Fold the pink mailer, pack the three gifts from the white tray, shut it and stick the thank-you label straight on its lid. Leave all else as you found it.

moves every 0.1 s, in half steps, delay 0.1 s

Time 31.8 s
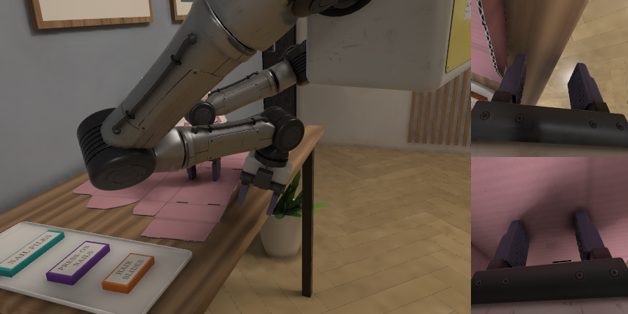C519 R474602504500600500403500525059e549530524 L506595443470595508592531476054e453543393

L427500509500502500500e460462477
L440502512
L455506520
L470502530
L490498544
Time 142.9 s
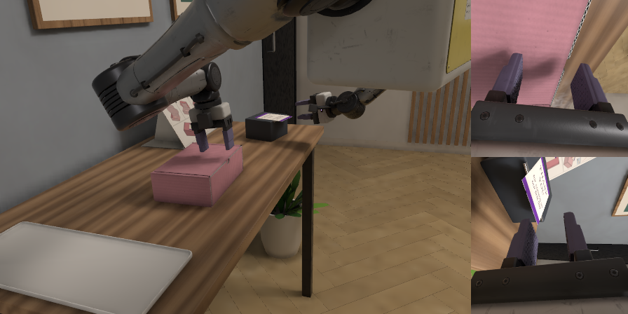C519 R552576581422518560486402511036e643512531 L485578493513599495593486467062e454526418

R475540518500500500494 L476484488500456503500
R456542528 L463476479498436506500
R448530534500500500486 L456470478498424509500
R459516531 L453468479498418509500e473492464
R475506521500500500478 L454468477498416509500
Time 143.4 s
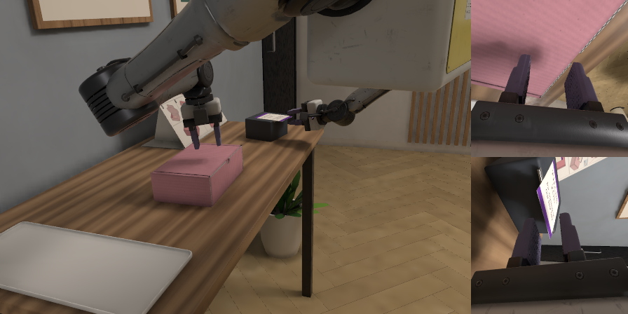C519 R544583586422517560486402511022e636523531 L478573490510600499599490509041e450527412

L454468474498416509500
L455468476498416509500
L452468476498416509500
L455468476499418507500
L464476478498432506500
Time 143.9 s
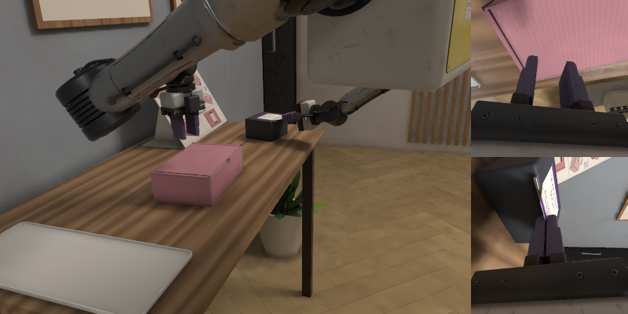C519 R540583589422517560487401510000e633525531 L465564484501600502566498575030e445526404

L474482484499450504500
L486492491499474502500
L495498496499492502500
hold
hold
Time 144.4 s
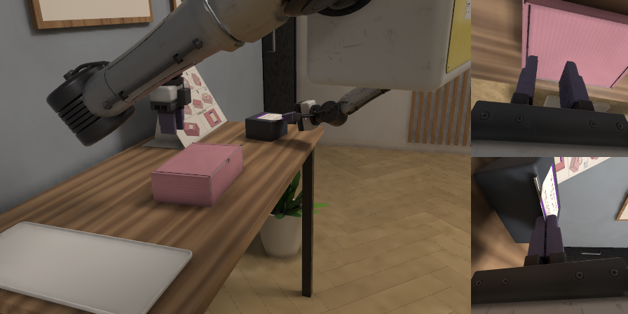C519 R540583589422516560487401510000e633525531 L459561480497600501533500594030e444526401

hold
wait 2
L503500500
hold
hold
L500500500
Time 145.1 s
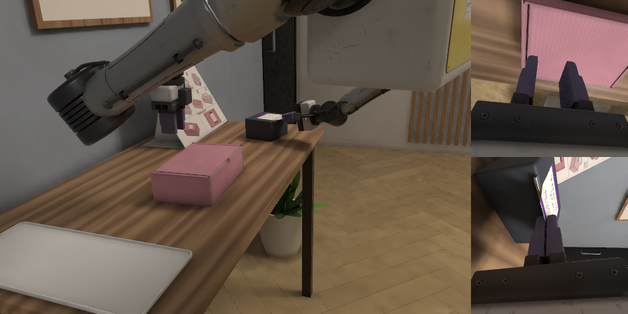C519 R540583589422516560487401510000e633525531 L460560480497600501533500594030e444526401

hold
R503502500
R504496498
R508486494
R515474489
R521458484
R524438484
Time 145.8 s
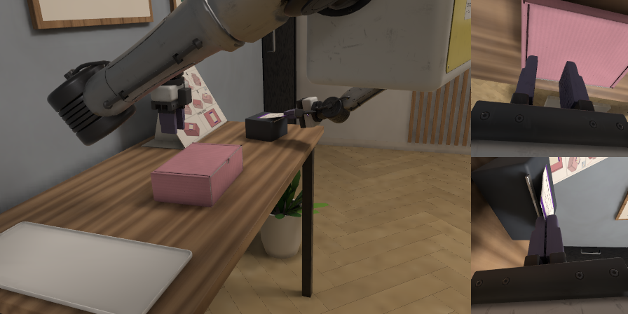C519 R542580587422517560486402511000e635522531 L460560480497600501533500594030e444526401

R519426487
R509426495
R503446497
R498474499
hold
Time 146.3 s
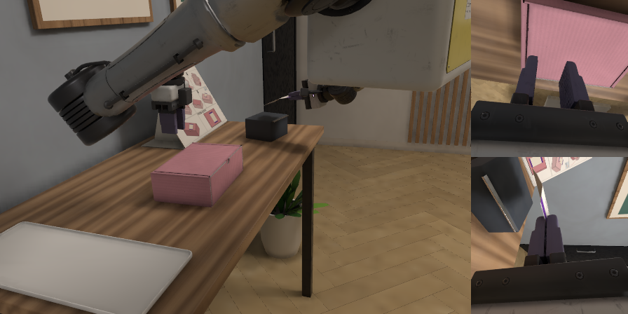C519 R546563585422518560486402511000e643507533 L460560480497600501533500594030e444526401

hold
R500500500
R489498491
R471498476500496500500
R447498458500494500500
